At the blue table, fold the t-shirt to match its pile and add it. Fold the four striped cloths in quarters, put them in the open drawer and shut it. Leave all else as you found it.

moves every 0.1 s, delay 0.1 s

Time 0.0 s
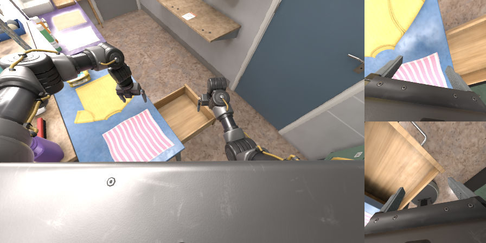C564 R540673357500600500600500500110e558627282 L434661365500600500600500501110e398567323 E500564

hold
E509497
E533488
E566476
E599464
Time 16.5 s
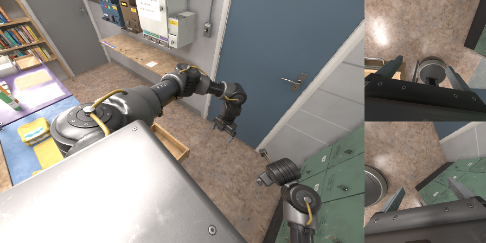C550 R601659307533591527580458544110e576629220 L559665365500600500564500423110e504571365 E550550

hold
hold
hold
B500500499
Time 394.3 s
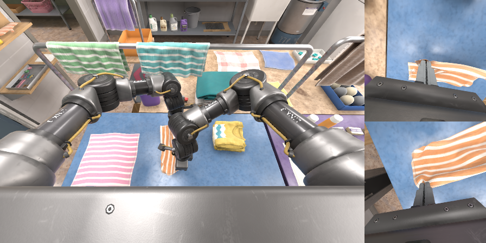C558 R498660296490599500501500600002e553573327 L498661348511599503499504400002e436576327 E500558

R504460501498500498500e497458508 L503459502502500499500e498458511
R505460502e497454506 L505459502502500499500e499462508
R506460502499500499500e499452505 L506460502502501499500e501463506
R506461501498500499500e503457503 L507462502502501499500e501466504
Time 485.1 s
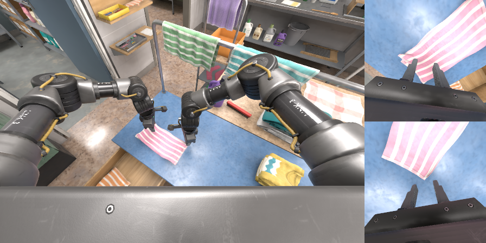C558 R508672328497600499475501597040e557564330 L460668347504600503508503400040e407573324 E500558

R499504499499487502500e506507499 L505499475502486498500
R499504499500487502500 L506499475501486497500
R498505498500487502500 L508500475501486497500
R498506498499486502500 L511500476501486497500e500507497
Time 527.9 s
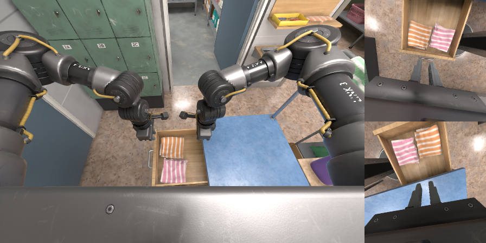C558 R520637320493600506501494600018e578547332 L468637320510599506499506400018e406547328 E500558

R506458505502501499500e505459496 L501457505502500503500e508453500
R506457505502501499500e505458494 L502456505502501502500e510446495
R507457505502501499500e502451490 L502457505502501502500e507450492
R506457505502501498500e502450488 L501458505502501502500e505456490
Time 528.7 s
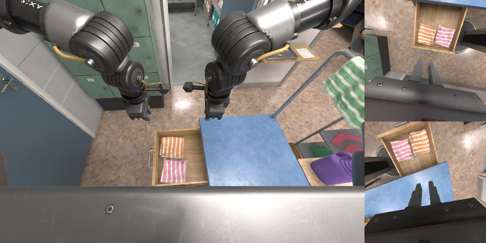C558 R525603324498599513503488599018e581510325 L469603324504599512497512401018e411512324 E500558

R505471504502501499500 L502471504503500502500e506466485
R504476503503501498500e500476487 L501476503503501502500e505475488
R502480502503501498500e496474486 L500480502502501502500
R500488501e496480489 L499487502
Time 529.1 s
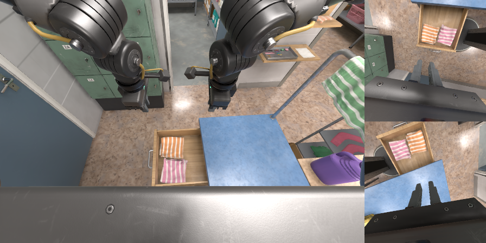C558 R526591326499599516504484599018e582500320 L469591325501599516495516401018e412499318 E500558

L499495501501500501500
R500500501 L500500501
hold
hold
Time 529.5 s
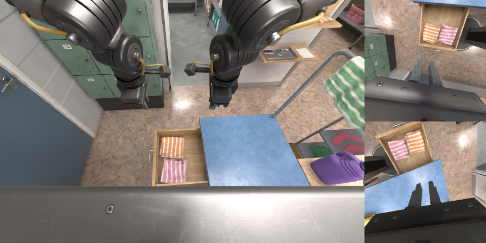C558 R527589326500599517505483598018e582495317 L470589326500598517495517402018e414496316 E500558

hold
R499499499
L498500498
hold
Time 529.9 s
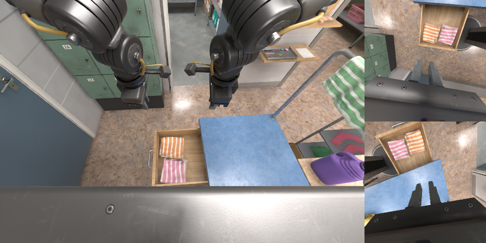C558 R527589326500599517505483598018e582495317 L469589326500599517495517402018e414496316 E500558

R500500500
hold
hold
hold
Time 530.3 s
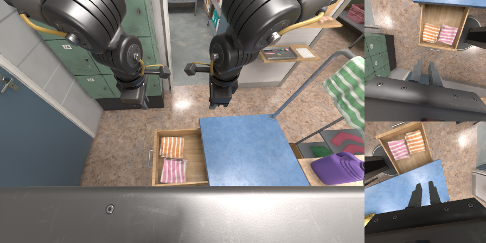C558 R527589326500599517505483598018e582495317 L469589325500599517495517402018e414496316 E500558

hold
B500500495
B500500488
B500500479
B500500472
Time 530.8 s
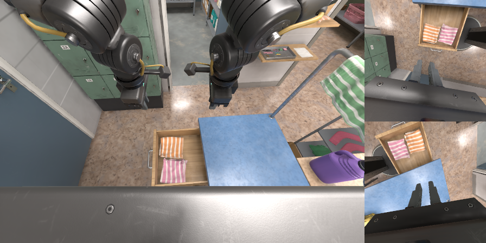C558 R527589326500599517505483598018e582495317 L469589325500599517495517402018e414496316 E500558

B500500465
L502500500 B500500459
R501500499500501500500 B500500453
B500500447
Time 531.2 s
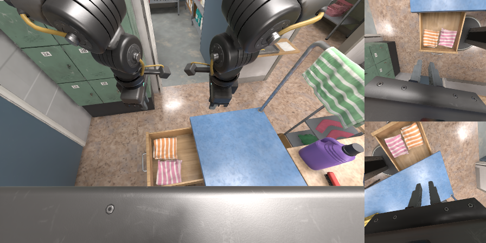C558 R527589326500599517505483598018e582495317 L469589325500599517495517402018e414496316 E500558

B500500442
B500500437
B500500431
R502499500 L502499500 B500500428
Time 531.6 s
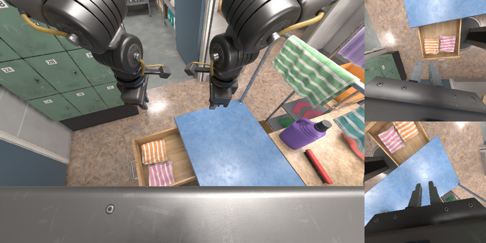C558 R527589326501599517505483598018e582495317 L469589326500599517495517402018e414496316 E500558

B500500423
B500500421
R500500499 B500500418
L500500499 B500500417
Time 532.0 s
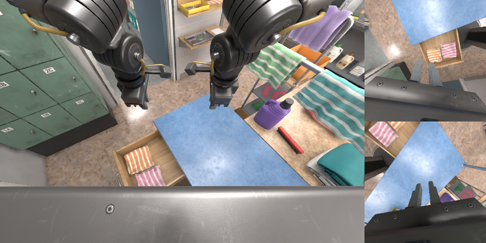C558 R527589326500599517505483598018e582495317 L470589326500599517495517402018e414496316 E500558

B500500417
B500500416
B500500415
B500500416
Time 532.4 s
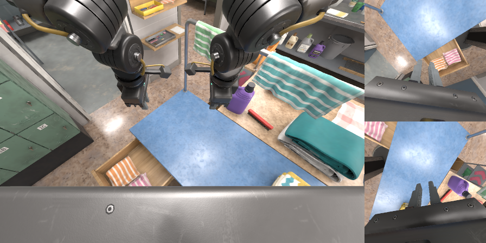C558 R527589326500599517505483598018e582495317 L470589326500599517495517402018e414496316 E500558

B500500420
B500500420
B500500424
B500500428
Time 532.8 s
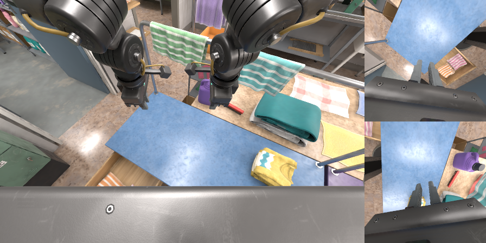C558 R527589326500599517505483598018e582495317 L470589326500599517495517402018e414496316 E500558

B500500432
B500500436
B500500442
B500500446
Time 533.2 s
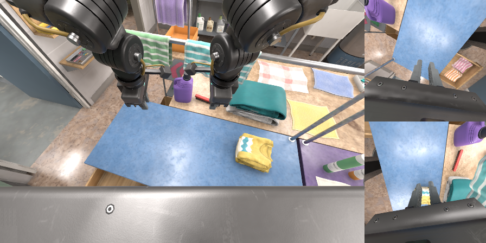C558 R527589326500599517505483598018e582495317 L470589326500599517495517402018e414496316 E500558

L499500499 B500500453
B500500460
B500500466
R498500500 L498500500 B500500472
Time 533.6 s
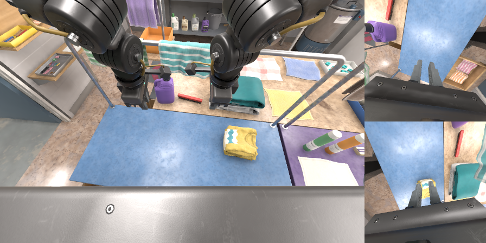C558 R527589326500599517505483598018e582495317 L469589325500599517495517402018e414496316 E500558

B500500480
B500500488
hold
L499500499
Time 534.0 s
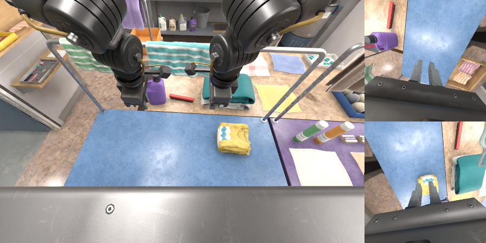C558 R527589326500599517505483598018e582495317 L469589326500599517495517402018e414496316 E500558

hold
hold
L500499500
R500500500
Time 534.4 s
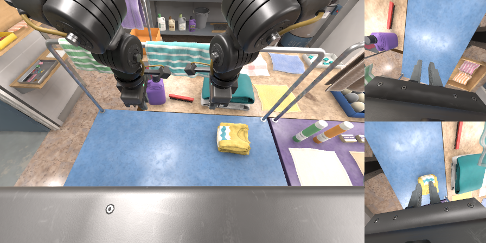C558 R527589326500599517505483598018e582495317 L469589325500599517495517402018e414496316 E500558

hold
hold
hold
hold
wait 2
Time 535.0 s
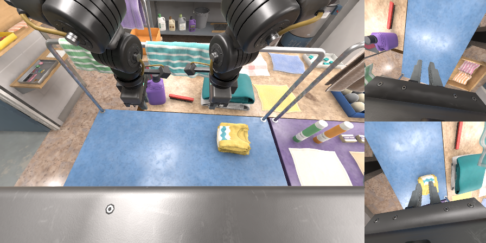C558 R527589326500599517505483598018e582495317 L469589325500599517495517402018e414496316 E500558

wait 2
R500497501502500500500 L500497501
R500494502503500500500 L500493502
R500491503504500500500 L500489504499500500500
R500489503504500499500 L500487505
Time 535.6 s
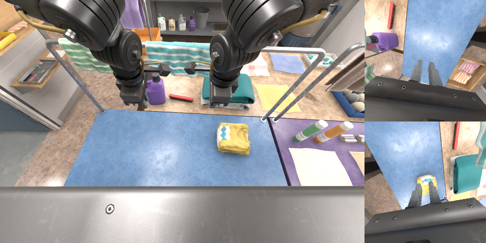C558 R527588326500598520505480598018e582494317 L469587326500599517495517402018e413495316 E500558

R500487504505500499500 L501485507
R500485506505500500500 L501483508499500500500
R501482508504500500500 L501481510
R501481510504500500500 L501480512
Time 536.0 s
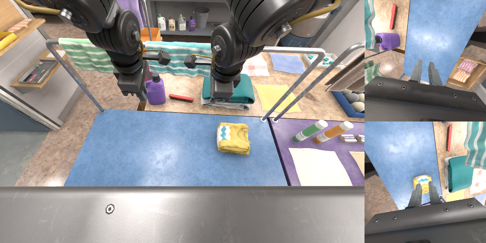C558 R527582329501597526505474596018e581490314 L470581329500599515495515401018e412493314 E500558

R501481511504500500500 L501479514499500500500e500484488
R501481512505500500500 L501478515e503479485
R501480514505500499500e499483486 L501477517e504482488
R501480515504500499500e497480483 L501478518e504489493
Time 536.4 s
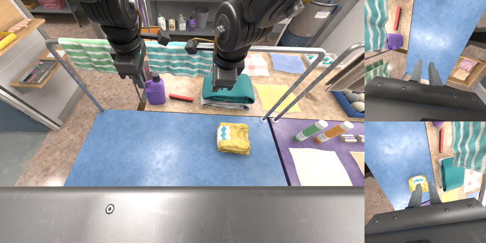C558 R527574333501595532505468595018e583486310 L470572335500599514495514401018e412487309 E500558

R501481517504501500500e498484486 L501480520499500500500e506493496
R501483519504500500500 L501482522
R501484521505500500500 L501484525
R502486523505500500500 L502486527500501500500
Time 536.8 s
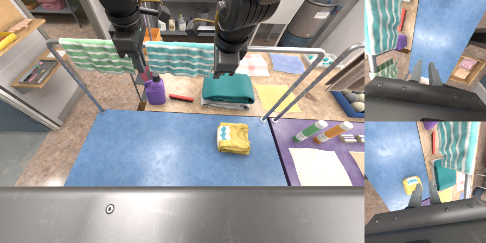C558 R528566341502593537505463593018e583480306 L470564344500599513495513401018e415483307 E500558

R502486524505500500500 L502488529
R502486526504500499500 L502488530499500500500
R502487526504500499500 L502489532
R501490527505500500500 L502490533
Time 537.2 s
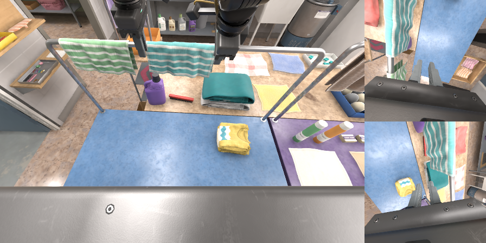C558 R528561351502590543505457590018e582479305 L471559355500599512494512401018e421483308 E500558

R501492527505500500500 L501492532500500500500
R502495526505501500500e495501502 L502493530
R502497524505501500500 L502495528500500500500
R501500522505500500500 L501497525
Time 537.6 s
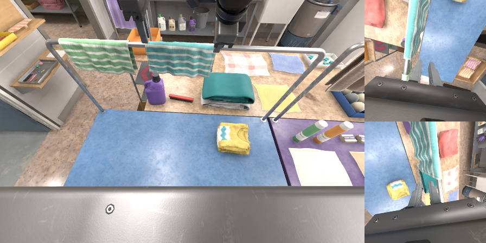C558 R529558361503587549505451587018e581480306 L472555368500599511494511401018e430484311 E500558

R501504519504500500500 L501501521500500500500
R501506517504500499500 L501504518
R501508515505500499500 L501509515499500500500
R500509514505500500500 L501513513
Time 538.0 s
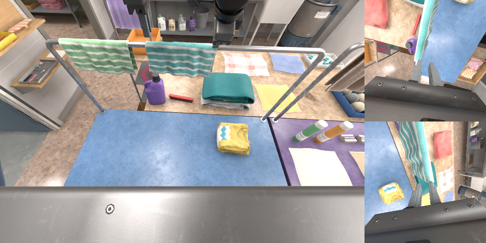C558 R529560369504584554505446584018e580482308 L472556377501599510494510401018e439487313 E500558

R500509512505500500500 L500513511
R501508510504500500500 L500512509
R500507507504500500500e501509507 L500510507499500500500
R500504505504500500500 L500508504
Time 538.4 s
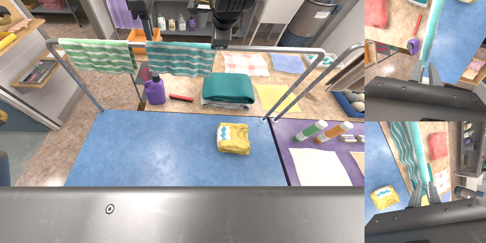C558 R530563374504581559505441581018e579486311 L472562381501600509494509401018e443492316 E500558

R500502502503500500500 L501504502
hold
hold
hold
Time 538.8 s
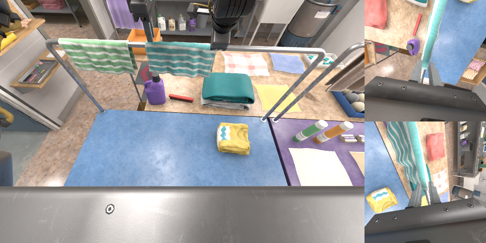C558 R530564375504579561505438579018e580487312 L472563382501600508494508401018e445494318 E500558

R500501501 L499501500
R500502502 L500503501
R501503503 L500504501
R501503503 L500504501
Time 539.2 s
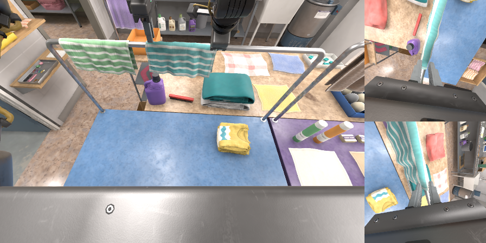C558 R530565376504579561505438579018e580488313 L472564382501600509494509401018e445494318 E500558

R500504502 L500504500
R500503502 L500504500
R500503501 L500504500
R500502501 L500503500
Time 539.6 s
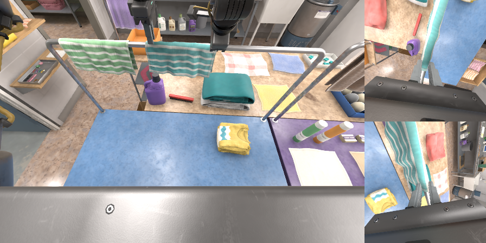C558 R530566377504579561505438579018e580489314 L472565383501600509494509401018e444495318 E500558

hold
L500500500
R500500500
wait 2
L500500500
hold
L501500501
